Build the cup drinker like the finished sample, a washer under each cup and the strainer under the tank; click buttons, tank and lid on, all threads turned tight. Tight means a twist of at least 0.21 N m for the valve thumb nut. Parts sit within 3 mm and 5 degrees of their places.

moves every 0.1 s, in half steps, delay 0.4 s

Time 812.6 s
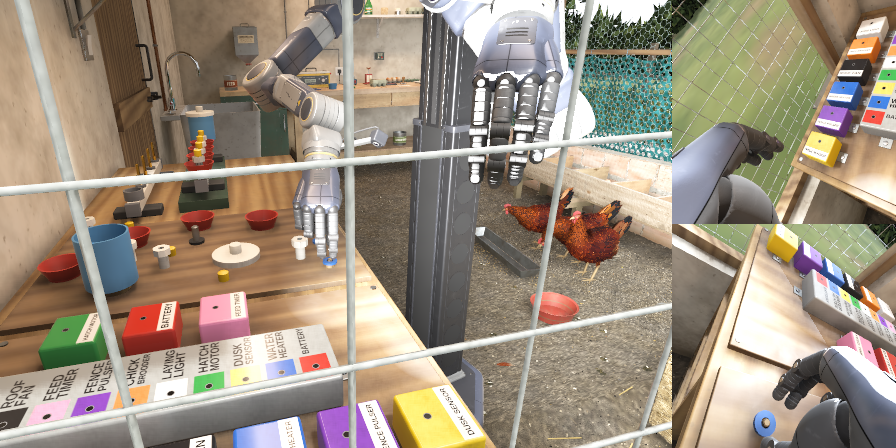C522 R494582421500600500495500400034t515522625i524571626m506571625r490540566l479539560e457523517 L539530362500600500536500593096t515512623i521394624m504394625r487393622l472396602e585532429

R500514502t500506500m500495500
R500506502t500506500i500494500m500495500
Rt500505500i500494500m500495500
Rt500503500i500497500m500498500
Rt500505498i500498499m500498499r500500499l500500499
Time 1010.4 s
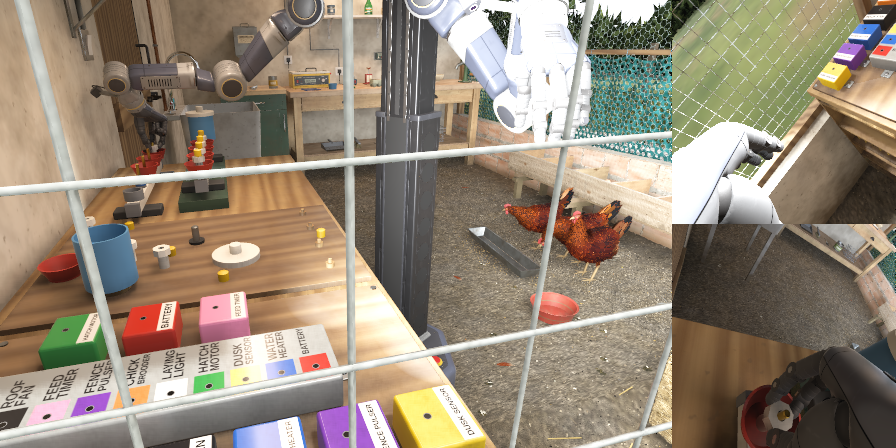C522 R351570584500600500529500596017t512531624i528562625m503564625r490543556l478541551e417522585 L567530406500600500510500600096t515512623i521394624m504394625r487393622l472396602e594532483

R506498505498518500500
R506498505498518500500
R508500503500518498500t513546474i492472485
R508498503500518498500
R508498503498516500500
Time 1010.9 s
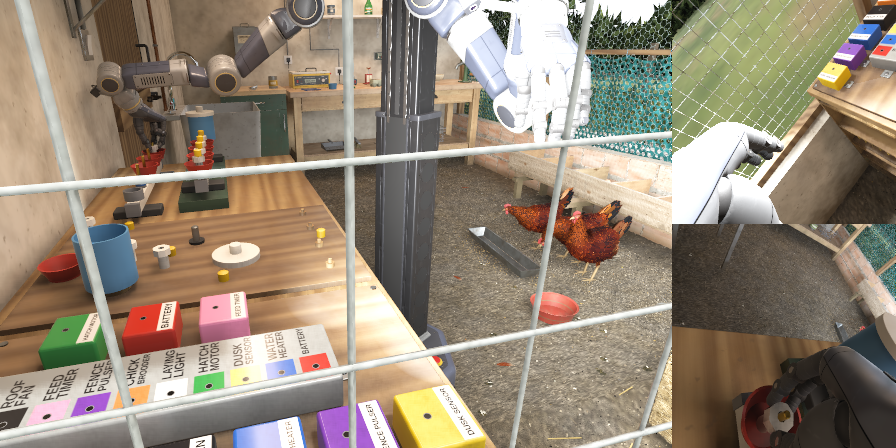C522 R351570585500600500544500590017t508531623i527561625m507566625r490543556l478541551e414518582 L567530406500600500510500600096t515512623i521394624m504394625r487393622l472396602e594532483

R508498501498510500500t517546473
hold
R508498501500502500500
hold
Rt517547473m497473487
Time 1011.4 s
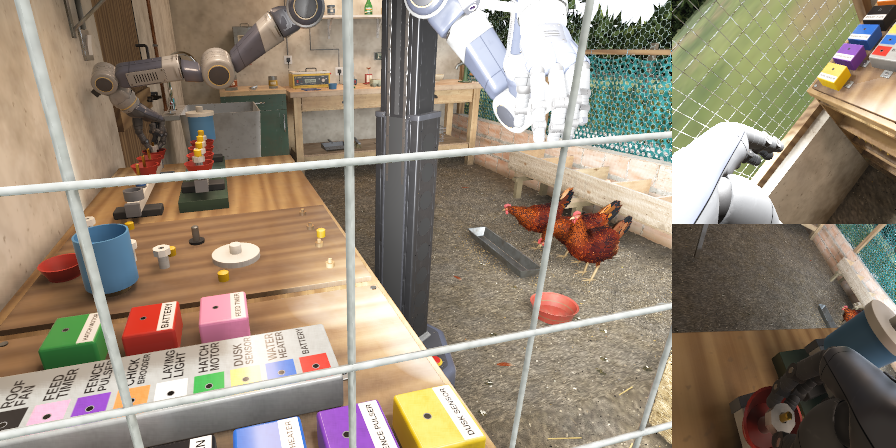C522 R351570585500600500555500584017t507531623i527560624m507567625r490543556l478541551e411514580 L567530406500600500510500600096t515512623i521394624m504394625r487393622l472396602e594532483

hold
R506498501500500500500t514537483i493478490m498479491
R504498498500486500500t506514497i498494498m496491497
R502498498500474500500t501500500i501502500m497500500
R502498498498480500500t500499499i501503500m499501499
Rt500498499i501504500m499502499
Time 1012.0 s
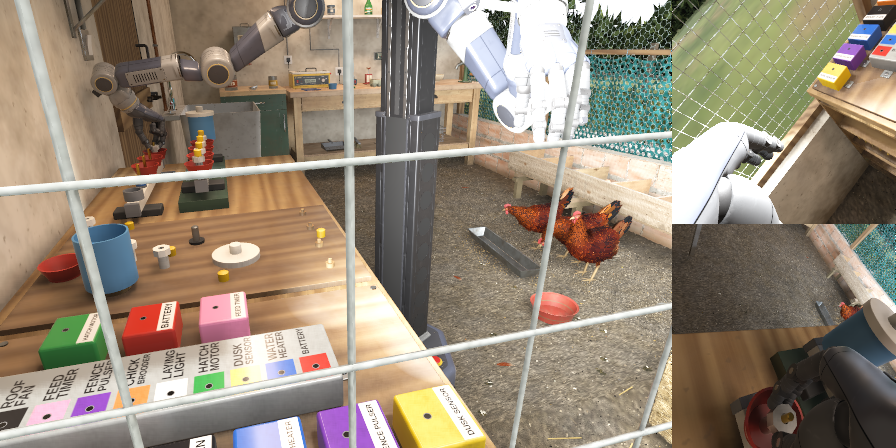C522 R351570586500600500554500584018t507530623i526558624m511568626r490543556l478541551e411514580 L567530406500600500510500600096t515512623i521394624m504394625r487393622l472396602e594532483

Rt500497500i500504500m499503500
R502494500t504490500i500510500m499508499r500498503l500500503
R502474500500498502500t505492501i498509501m498507500r500499503l500499503
R504456496500492502500t506502501i497501501m498494500r500498510l501498508
R506460487500488502500m499495500e512516479
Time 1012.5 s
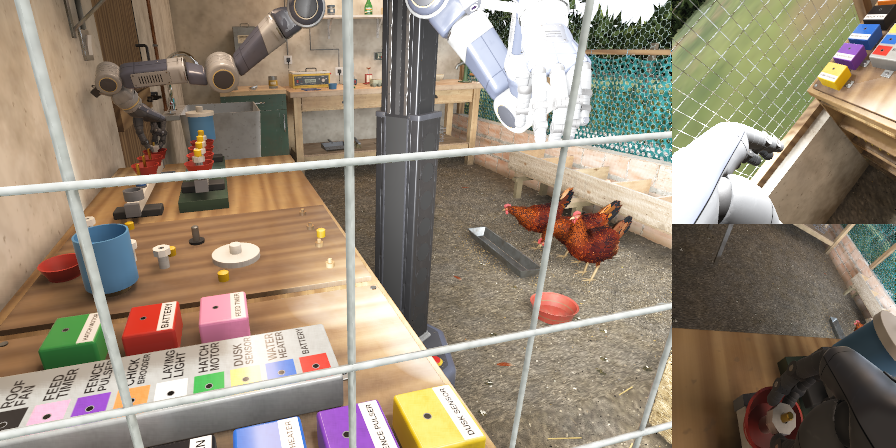C522 R351570585501600500544500590026t508527623i527564625m508571626r490543556l478541551e414518582 L567530406500600500510500600096t515512623i521394624m504394625r487393622l472396602e594532483

R511480489500488500500i498496500m500494500e527530445
R517492492500488498500t501504499i499497499m500497499r500500501e531532437
R517494492502488500500t502514497i499492498m500492498r500500498l500500498e530526449
R517492492502488500500t501502500i500498500m500498500r500499500l500499500e525520461
R517490492502488500500t501509498i499496499m500496499r500500498l500500499e521518472
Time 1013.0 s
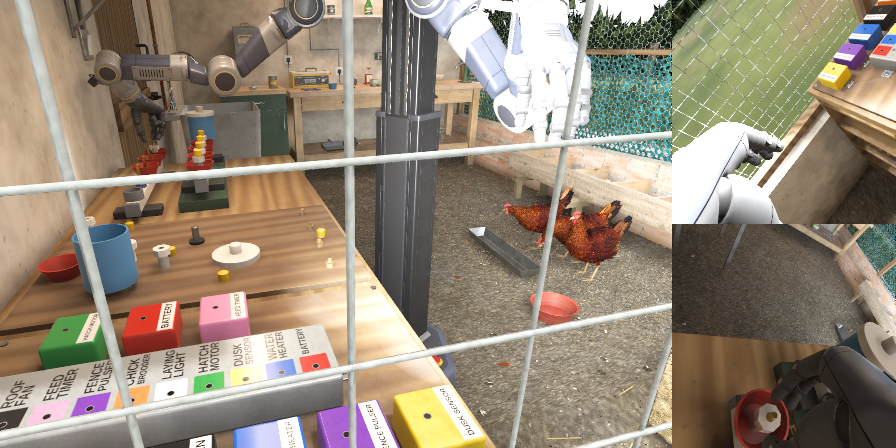C522 R353563583500600499536501593028t514526624i524568626m507570625r490541566l479539560e417522577 L567530406500600500510500600096t515512623i521394624m504394625r487393622l472396602e594532483

R515490492500488500500t499493502i500504501m500502501r500500501l500500501e519516478
R513490489500488500500e518512482
R518488484500484500500i501504501e522516480
R538484466500468500500t500497500e547534473
R558480448500450500500l501500500e572548470
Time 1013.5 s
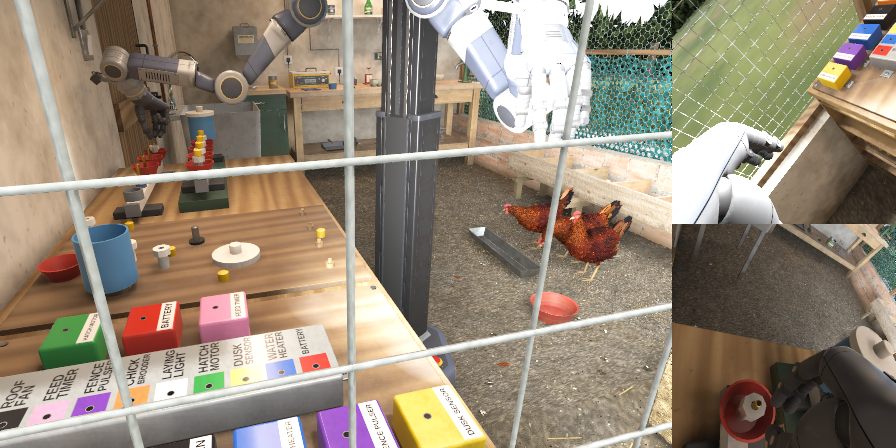C522 R357560580500600499525501597019t515532624i523565625m507566625r490540565l478539559e424528568 L567530406500600500510500600096t515512623i521394624m504394625r487393622l472396602e594532483

R567480439502442500500e584548469
R570482438502442500500e584540471
R570484438500442500500e583534475
R567486439500442500500e578530491
R567488441500442498500
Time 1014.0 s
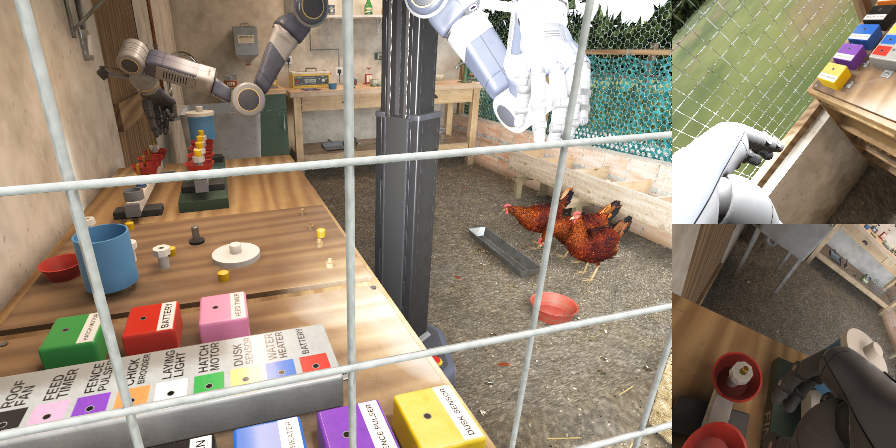C522 R370556567500600500485500599025t515527624i524567625m507567625r490540566l479539560e439538561 L567530406500600500510500600096t515512623i521394624m504394625r487393622l472396602e594532483

R565490439500442498500
R568492437498442500500
R568492437498442500500
R567492439500442498500
R568494437500442498500
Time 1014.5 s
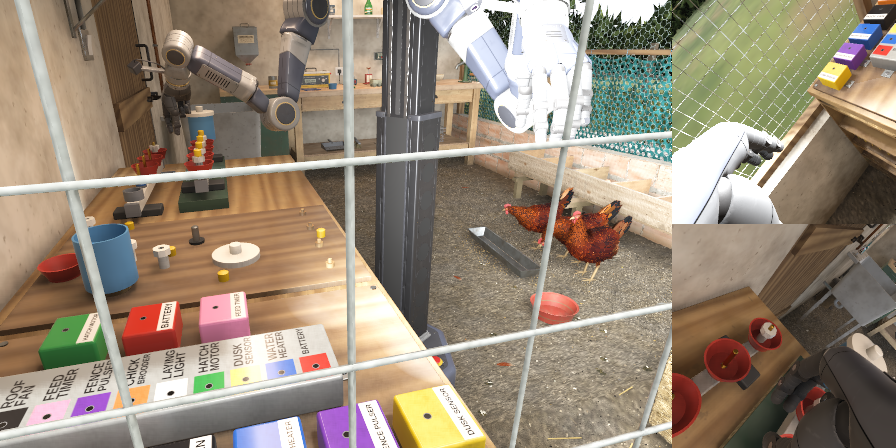C522 R386553551500600501439499579025t515527624i524567625m507567625r490540566l479539560e459546561 L567530405500600500510500600096t515512623i521394624m504394625r487393622l472396602e594532483

R568496437498442500500
R567496439498444500500
R567498439500442498500
R567498439500442498500
R568500437498442500500
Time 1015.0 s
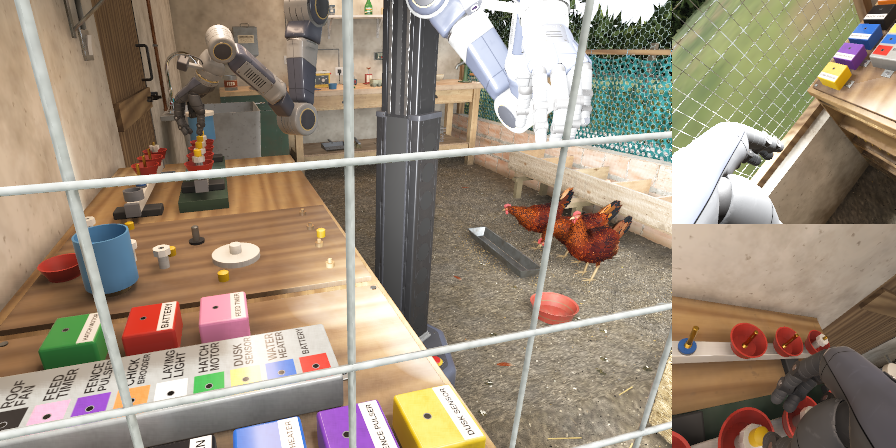C522 R407551532499600500404499529025t515527624i524567625m507567625r490540566l479539560e469550570 L568530405500600500510500600096t515512623i521394624m504394625r487393622l472396602e594532483

R568500437498442500500
R567500439500442500500
R567502439500442500500
R567504439498442498500
R567506439498442498500
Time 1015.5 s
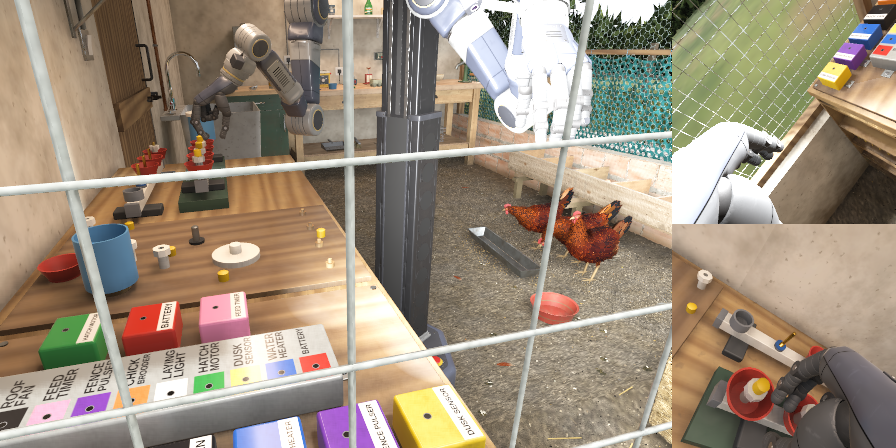C522 R424551515500600500402500480025t515527624i524567625m507567625r490540566l479539560e473551575 L568530405500600500510500600096t515512623i521394624m504394625r487393622l472396602e594532482

R567506439498442500500
R567508439498442500500
R565510439500442500500
R568510437500442500500
R565512439498442498500
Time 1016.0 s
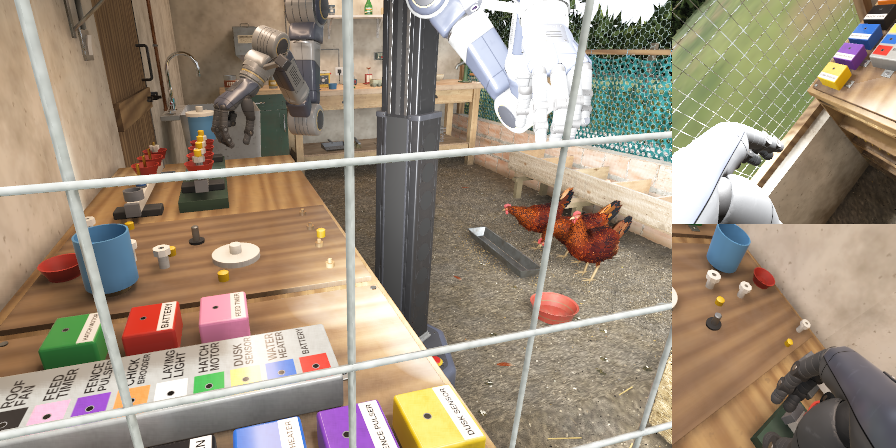C522 R445552496500600500432500427025t515527624i524567625m507567625r490540566l479539560e473551574 L567530405500600500510500600096t515512623i521394624m504394625r487393622l472396602e594532482

R565514439498442498500
R565518439498444500500
R565522441498442500500
R563528441498442500500
R561532443498442498500
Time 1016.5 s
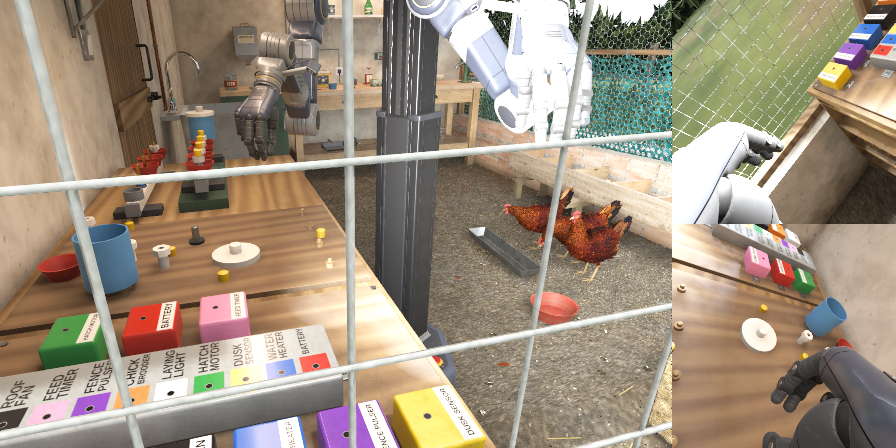C522 R463556478500600501481501402025t515527624i524567625m507567625r490540566l479539560e471550567 L567530405500600500510500600096t515512623i521394624m504394625r487393622l472396602e594532482

R561538445500442498500
R556546448498442500500
R547558455498444500500
R538566464498446500500
R525560479498454500500
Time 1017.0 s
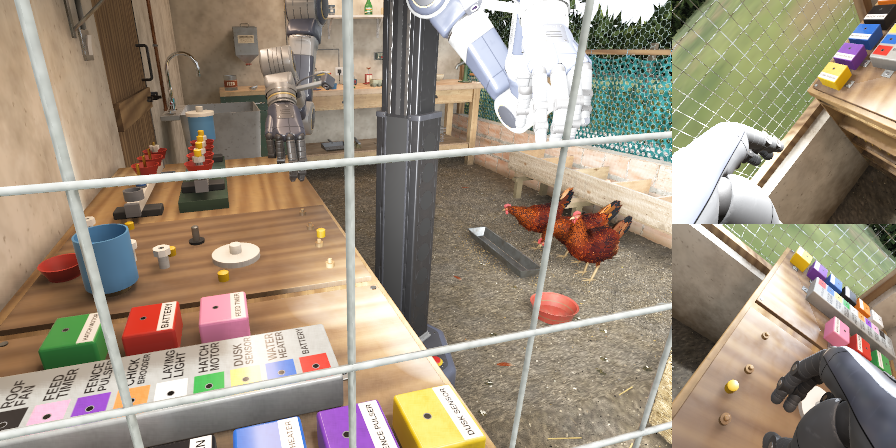C522 R479564463500600501530501405025t515527624i524567625m507567625r490540566l479539560e468546556 L568530405500600500510500600096t515512623i521394624m504394625r487393622l472396602e594532483

R511548491498468498500
R502528500500484498500
hold
hold
hold
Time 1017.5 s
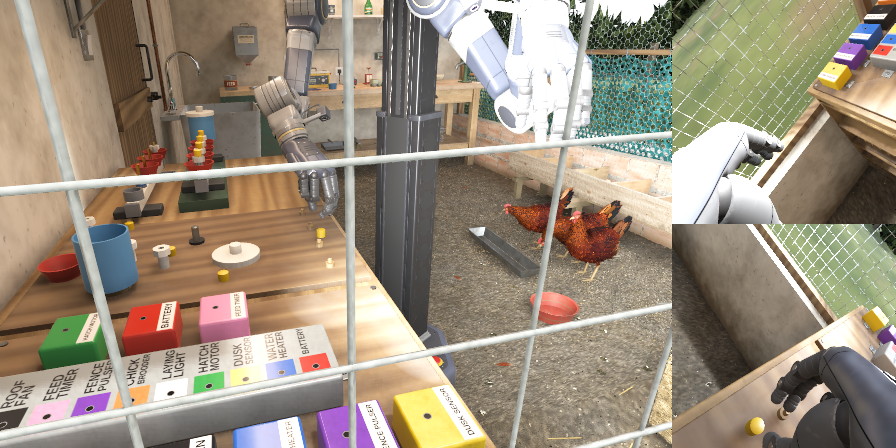C522 R489580454500600500570500429025t515527624i524567625m507567625r490540566l479539560e466542547 L568530405500600500510500600096t515512623i521394624m504394625r487393622l472396602e594532483

R498514504
R497530506
R499534506
R500526504t500504500i500496500m500496500
R500516504t500505500i500495500m500495500
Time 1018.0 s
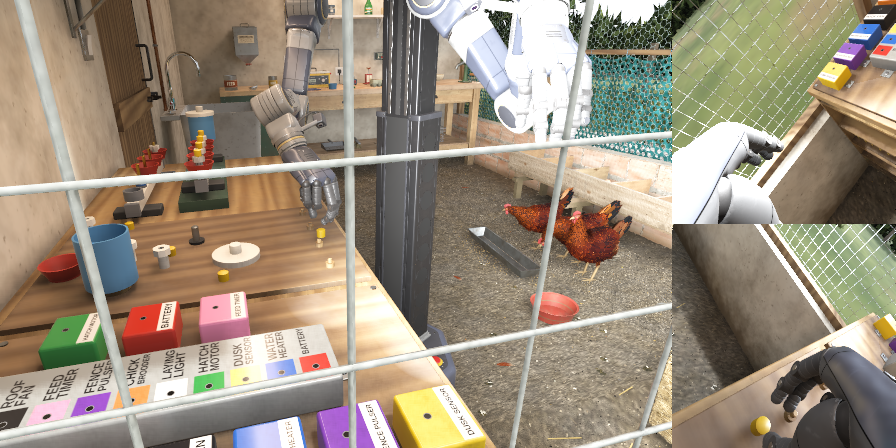C522 R488582455500600500571500429025t515527624i524567625m507567625r490540566l479539560e466541547 L568530406500600500510500600096t515512623i521394624m504394625r487393622l472396602e594532483

R500508502i500495500m500495500
Rt500504500i500495500m500495500
Rt500504500i500495500m500495500
Rt500504500i500495500m500495500
Rt500503499i499499499m500499499
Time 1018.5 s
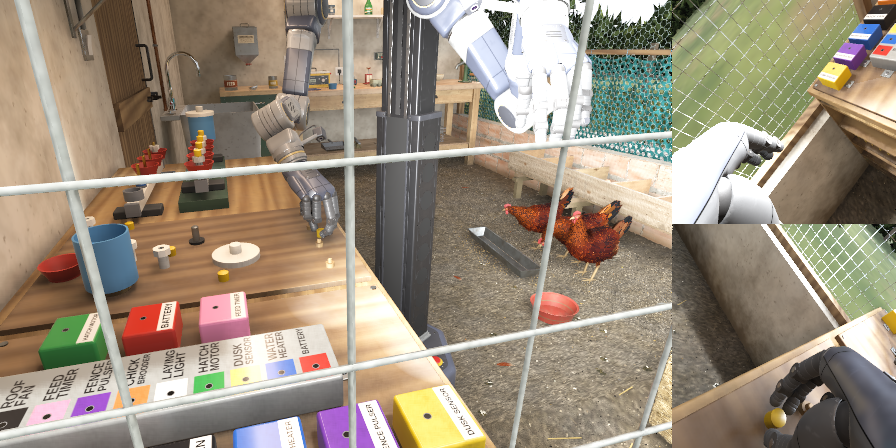C522 R488588455500600500571500429017t515531624i524562625m507563625r490540566l479539560e466542548 L568530405500600500510500600096t515512623i521394624m504394625r487393622l472396602e594532483

R500494504t501508497i499498498m499498498r500500498l500500498
R495474507500504500500t501512496i499496498m499496497r500500497
R488452513500512500500t501510497r500500497l501500497
R468432533500524500500i499494498m500495498r500500497
R445424556500534500500r500500497l501501497
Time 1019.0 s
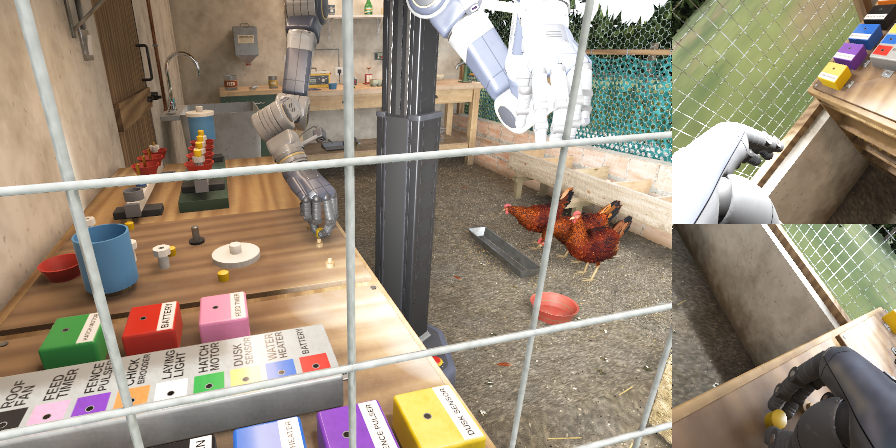C522 R488588455500600500571500429012t515533624i524560625m506560625r490540566l479539559e466542548 L568530405500600500510500600096t515512623i521394624m504394625r487393622l472396602e594532483

R427428574500540500500r500500497
R414436585500542500500
R407444590500542500500r500501497l500500498
R405452594502542500500
R402458595502544500500
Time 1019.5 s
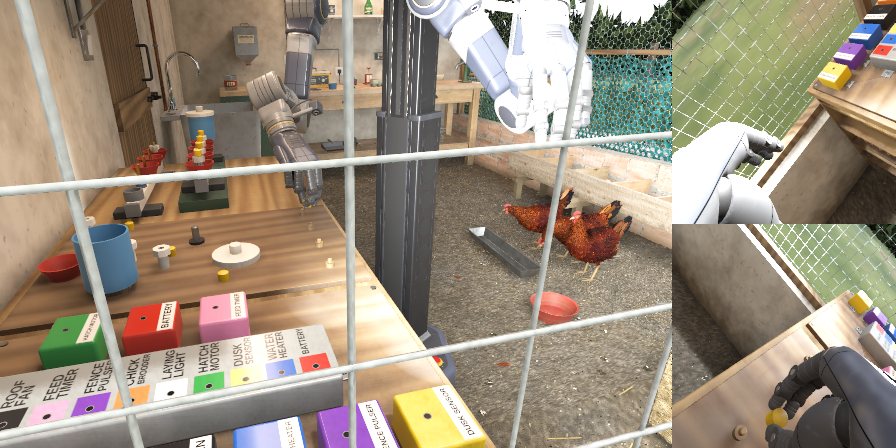C522 R475569468500600499548499412010t515534624i524559625m506559625r490540560l479540554e466547559 L567530406500600500510500600096t515512623i521394624m504394625r487393622l472396602e594532483

R400462595502544500500t500510497i499495499r500501498l500501498
R400466597502542500500
R400468597502542500500
R400472597502544500500r500501499l500501499
R400476597502544500500
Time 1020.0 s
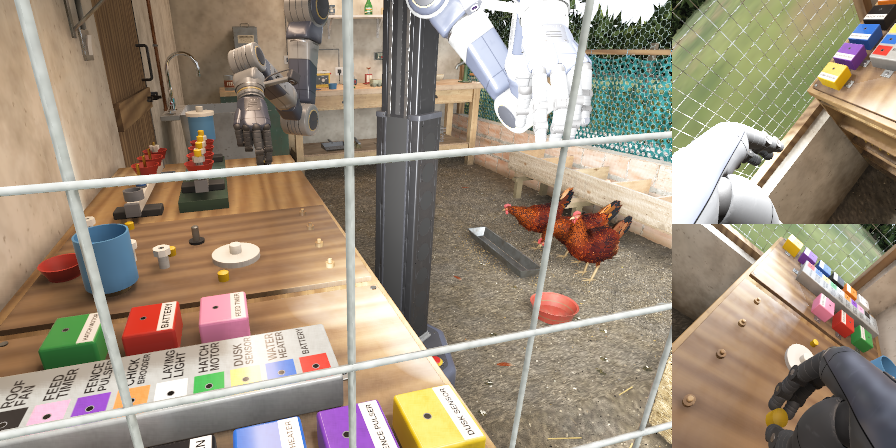C522 R448557493500600499508499400010t515534624i524559625m506559625r490541557l478541552e470551574 L568530405500600500510500600096t515512623i521394624m504394625r487393622l472396602e594532483

R398478599502542500500
R398480599502542500500
R398482599502544500500
R396486599502544502500
R396488599500542502500
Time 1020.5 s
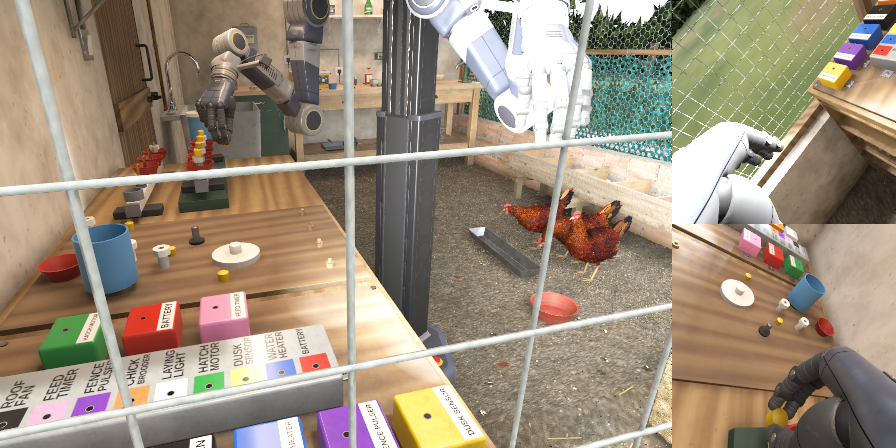C522 R421550519501600499468500405010t515534624i524559625m506559625r490542556l478542551e471551578 L568530405500600500510500600096t515512623i521394624m504394625r487393622l472396602e594532482

R398492599500542500500e458490477
R400496599502544500500
R400498597502544500500
R398502599500544502500
R398508599500542502500
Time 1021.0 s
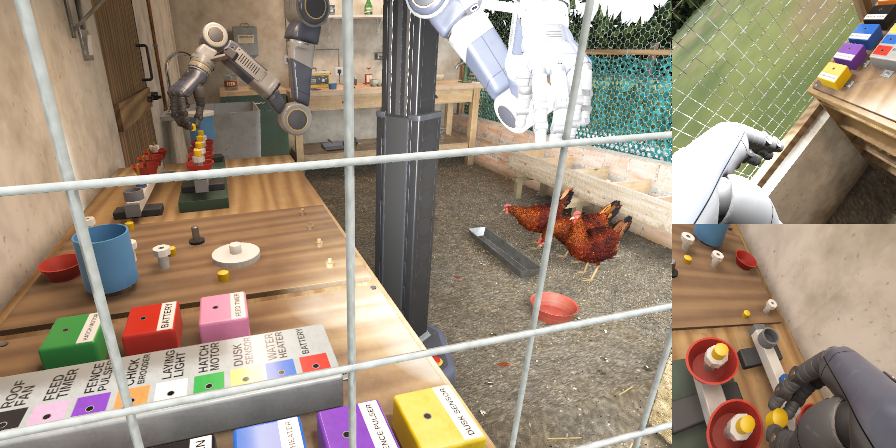C522 R393547546501600499433500426010t515534624i524559625m506559625r490542556l478542551e463550573 L567530406500600500510500600096t515512623i521394624m504394625r487393622l472396602e594532483

R398516597502542500500
R401524593502542500500
R414538585502540502500
R430550568502536502500
R455552543502528502500
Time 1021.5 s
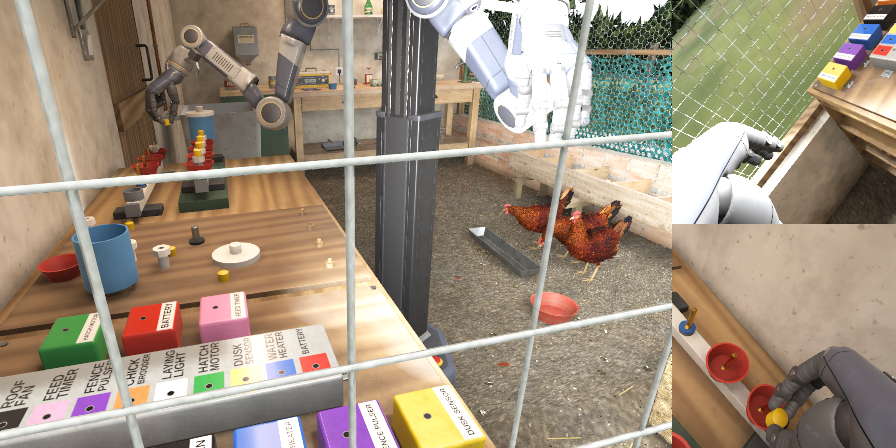C522 R368549570501600499411501455010t515534624i524559625m506559625r490542556l478542551e447545571 L567530406500600500510500600096t515512623i521394624m504394625r487393622l472396602e594532483

R477544522502518502500
R493526507502508502500
R500508500
R500500498500500502500
R500500500
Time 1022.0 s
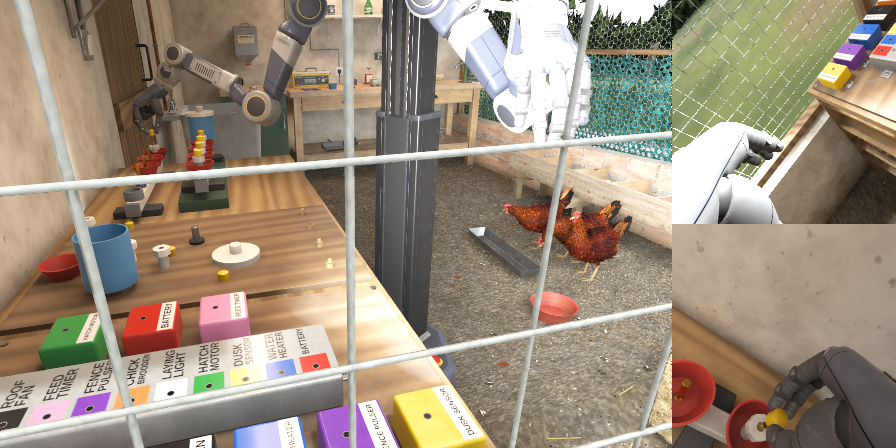C522 R352561585501600500401501483010t515534624i524559625m506559625r490542556l478542551e443543573 L567530406500600500510500600096t515512623i521394624m504394625r487393622l472396602e594532483

hold
R502506500
R504510500
R504512500
R502512500
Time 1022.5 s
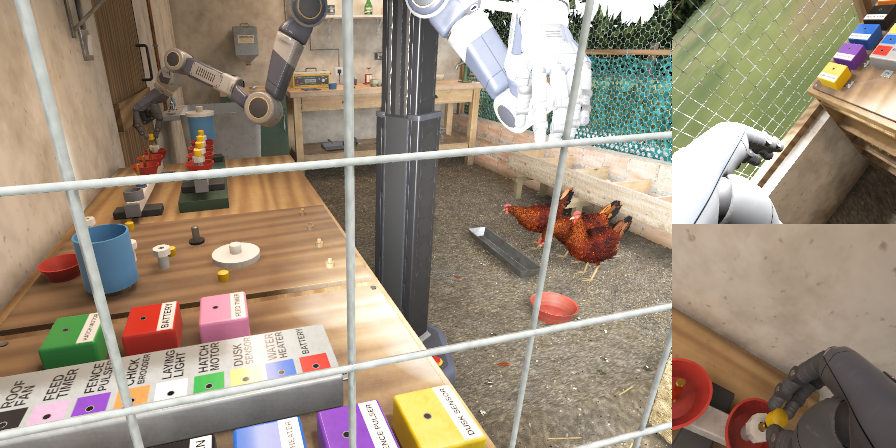C522 R352562585500600500401500484010t515534624i524559625m506559625r490542556l478542551e443543573 L567530406500600500510500600096t515512623i521394624m504394625r487393622l472396602e594532483

R502512502
R502510502
R502510502
hold
hold
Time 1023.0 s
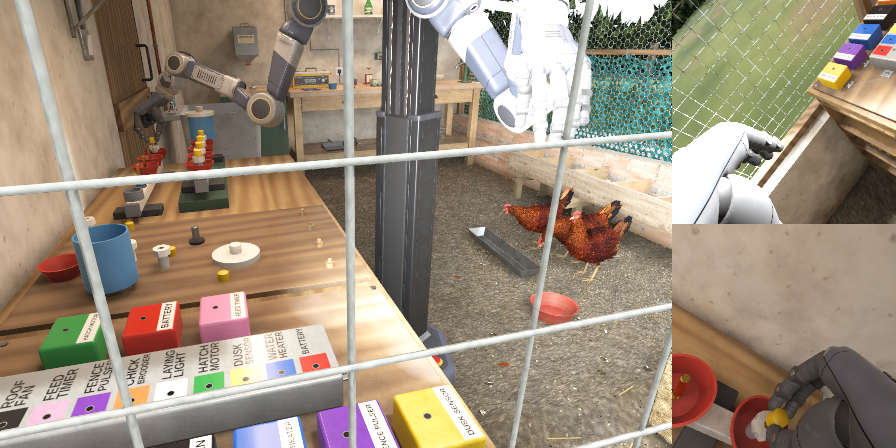C522 R352564585499600500401499484010t515534624i524559625m506559625r490542556l478542551e445544573 L568530406500600500510500600096t515512623i521394624m504394625r487393622l472396602e594532483

R502504502
R502498502
R500490502
R502488502
hold
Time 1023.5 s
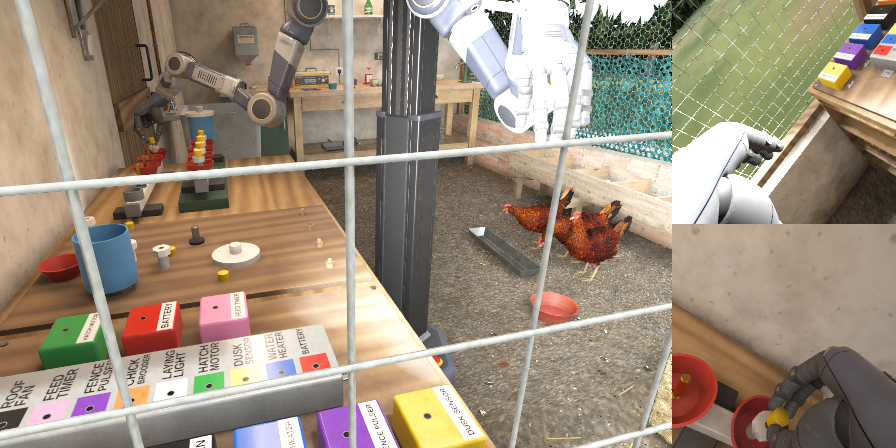C522 R352565585500600500401500484010t514534624i524559625m506559625r490542556l478542551e445544573 L567530406500600500510500600096t515512623i521394624m504394625r487393622l472396602e594532483

hold
hold
R500500502
Ri499494498m500496499r499501500
hold
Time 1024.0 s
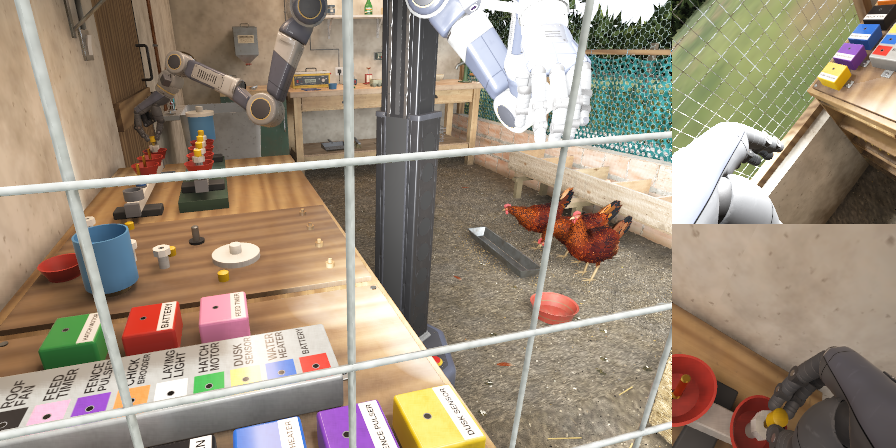C522 R352563585500600500401500484010t514534624i524559625m506560625r490542556l478542551e445544573 L567530406500600500510500600096t515512623i521394624m504394625r487393622l472396602e594532483

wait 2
R502500502
R502502502
R500504502
R500504502
R502504502
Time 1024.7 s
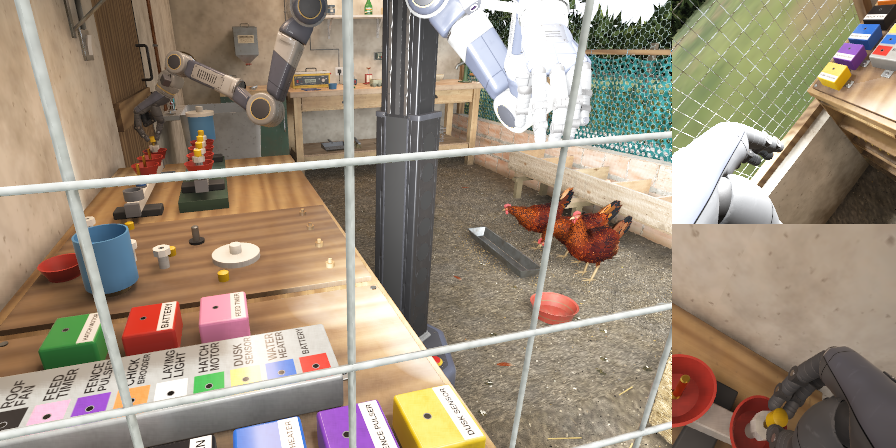C522 R352564585500600500401500484010t514534624i524559625m506560625r490543556l478542551e445544573 L567530406500600500510500600096t515512623i521394624m504394625r487393622l472396602e594532483

R502506502
R502506502
R502506502
R500504502
hold
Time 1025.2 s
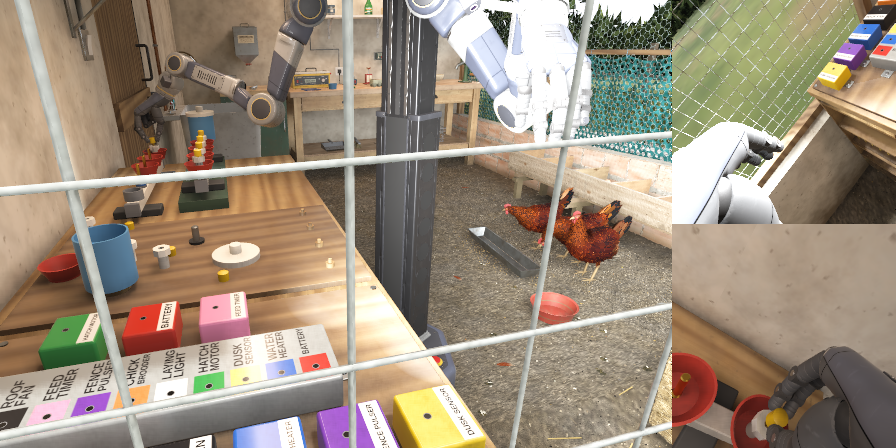C522 R352565585500600500401500484010t514534624i524559625m506560625r490543556l478542551e445544573 L567530406500600500510500600096t515512623i521394624m504394625r487393622l472396602e594532483

hold
Rt501507498i499496498m500497498
Rt500502499i500499499m500499499
R502498502t500499500i500501500m500501500
Rt500498500i500502501m500502501
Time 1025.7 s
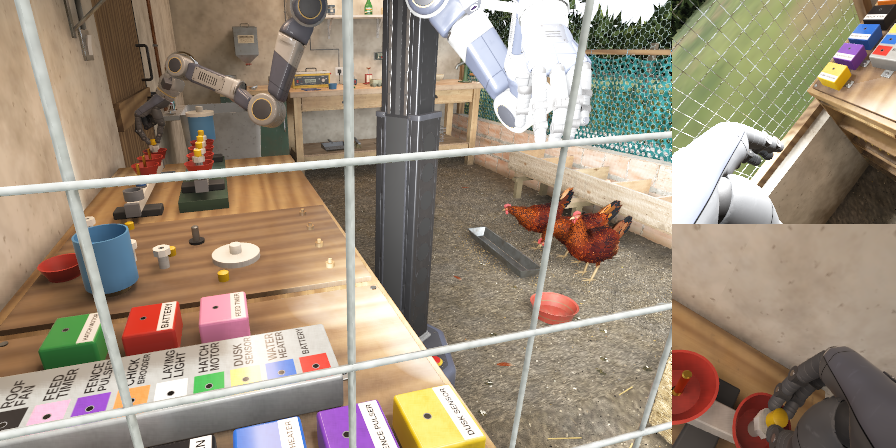C522 R352566585500600500401500484010t514534624i524559625m506559625r490543556l478542551e446544573 L567530406500600500510500600096t515512623i521394624m504394625r487393622l472396602e594532483

Rt500497500i500503500m500504500
Rt500498500m500503500
Ri500503500m500503500r500499502l500499501
Rt501500500r500498503l500499503
Rr501497504l501498506
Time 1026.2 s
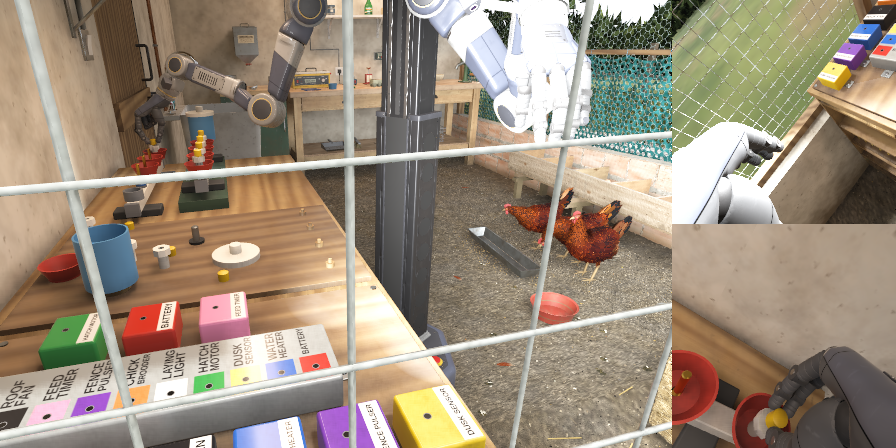C522 R352566585500600500401500484015t514531624i524561625m506562625r490543556l478542551e446544573 L567530406500600500510500600096t515512623i521394624m504394625r487393622l472396602e594532483

Rr500499506l500499504
Rr500500504l500500502
R500496502r500500502l500500502
R500492502t500499501r500500502
R502478502r500500502
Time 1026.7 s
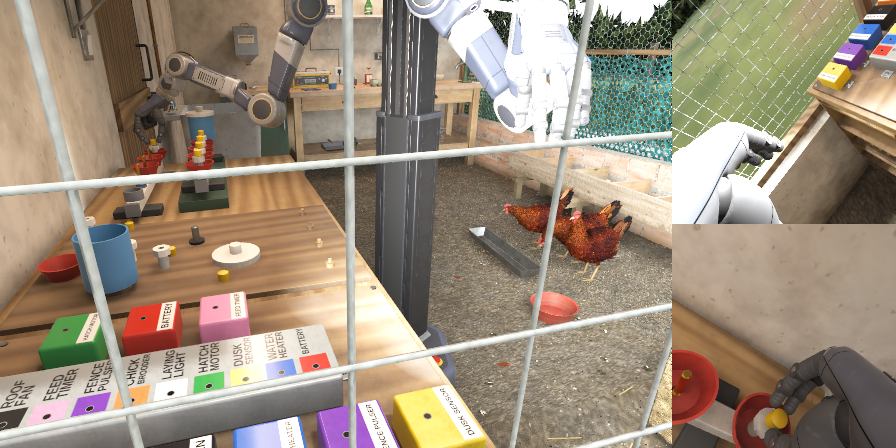C522 R352566585500600500401500484019t515530624i524564625m506565626r490540561l478540556e446544573 L567530406500600500510500600096t515512623i521394624m504394625r487393622l472396602e594532483

R498466502r500500502l501500502
R480474502r500500502
R466490500
R474502501l500499501
R492506503
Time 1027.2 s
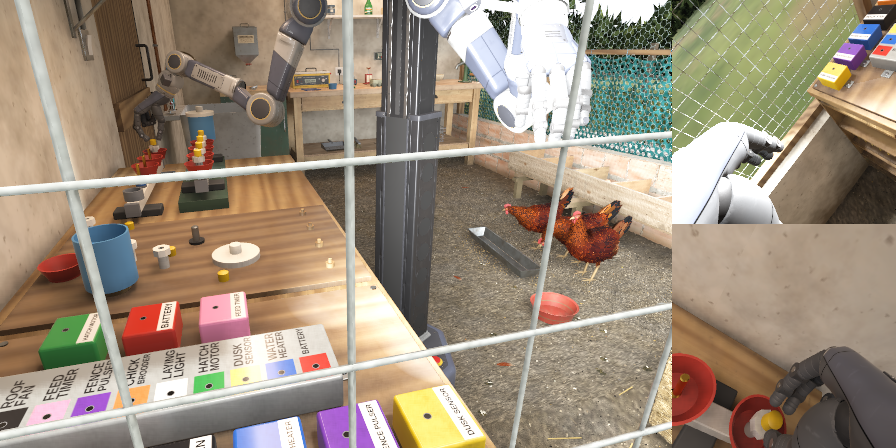C522 R352561585500600500401500484020t515529625i524564625m506565626r490541565l478540558e444543573 L567530406500600500510500600096t515512623i521394624m504394625r487393622l472396602e594532483

R502508502
R502508502
R504514502
R504520502
R506528501
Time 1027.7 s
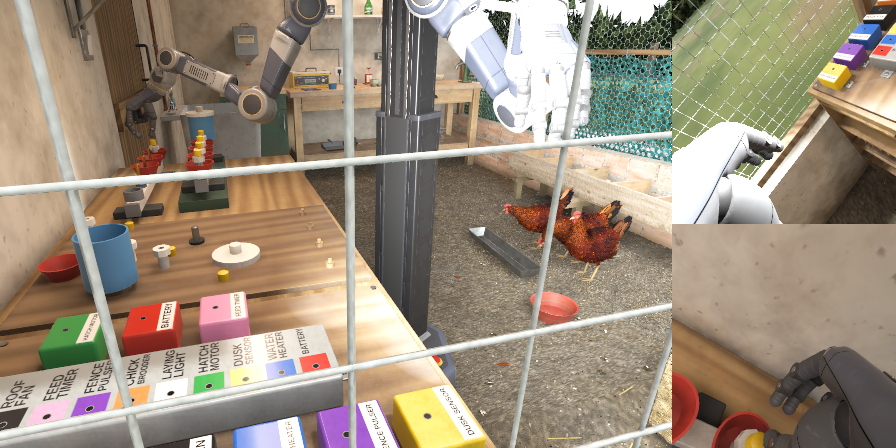C522 R347561585500600500401500484020t515529625i524564625m506565626r490541566l478539560e440541573 L567530406500600500510500600096t515512623i521394624m504394625r487393622l472396602e594532483

R506538501
R506544503
R504546502t502497501
hold
Rt502495501
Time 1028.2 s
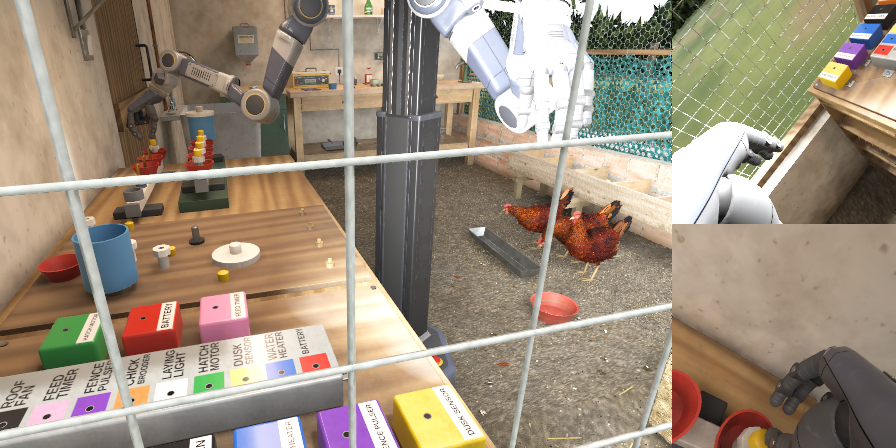C522 R348562585499600500401499484018t514531624i524564625m506565626r490541566l478539560e441542573 L568531405500600500510500600096t515512623i521394624m504394625r487393622l472396602e594532483

R500546502t502494502
Rt502494502
Rt502494503
Rt502493503
R502540500
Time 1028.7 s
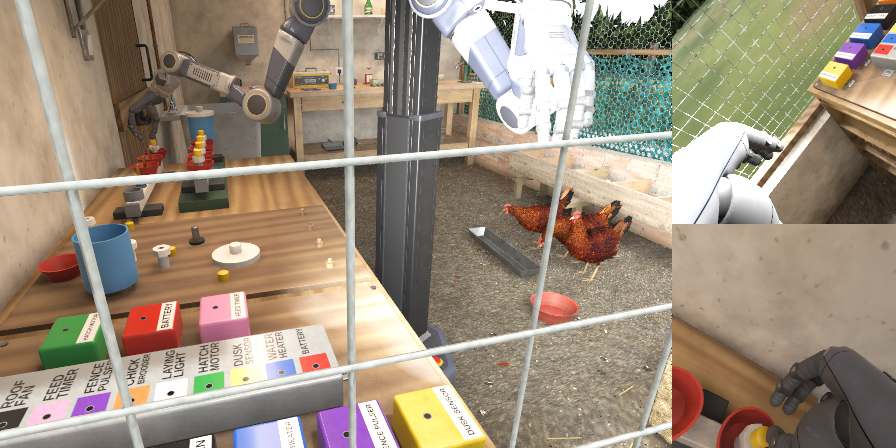C522 R348563585499600500401499484017t515532623i524564625m506565626r490541566l478539560e441542573 L568531406500600500510500600096t515512623i521394624m504394625r487393622l472396602e594532483

R502522500t502492503
R502498502t502491503
R500478502
R502458500t501493502
R506450501t499502499
R506456503t498505498
R502476502
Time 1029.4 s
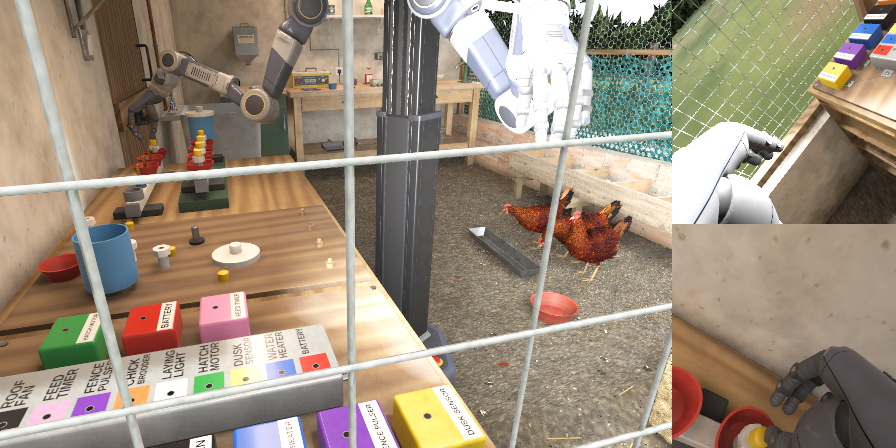C522 R348562585501600500401501484022t516527626i524564625m506565626r490541566l478539560e440541573 L567530406500600500510500600096t515512623i521394624m504394625r487393622l472396602e594532482

R500494502t499503499
Rt500501500
hold
R502498500
hold
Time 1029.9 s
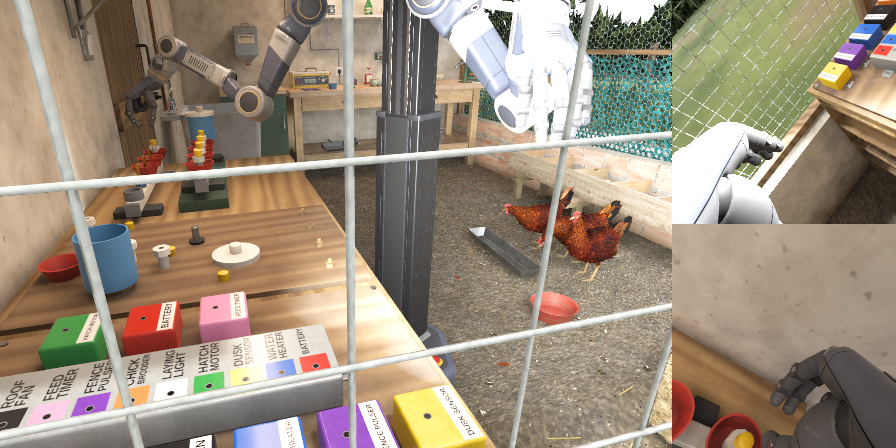C522 R348553585500600500401500484020t515529624i524564625m506565626r490541566l478539560e437539572 L568530406500600500510500600096t515512623i521394624m504394625r487393622l472396602e594532483

hold
R502500500
R502500500
hold
hold
